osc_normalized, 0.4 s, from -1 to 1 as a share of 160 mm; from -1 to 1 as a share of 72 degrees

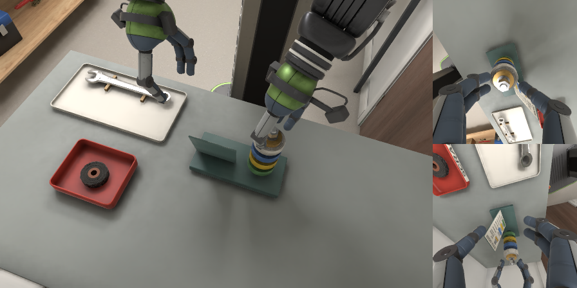R 535 -271 185, 12 27 -96, -91 42 0, 63, tips 0 -41 146, 12 40 146, -12 39 146. L 616 -83 167, -3 -2 -100, 78 -63 -1, 47, tips 0 32 146, 12 -32 147, -12 -32 147. Base. Camera 922 -186 596, -53 1 -85, -7 100 5

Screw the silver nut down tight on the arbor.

[0.000, 0.000, 0.000, 0.000, 0.000, 0.000, -0.01, 0.000, 0.000, 0.000, 0.000, 0.000, 0.000, 0.000, 0.000, 0.000, -0.002, -0.003, 0.000, 0.006, -0.002, -0.001, 0.53, 0.000, -0.036, 0.001, 0.000, 0.039, 0.001, 0.000, 0.032, -0.002, 0.000, 0.000, 0.000]
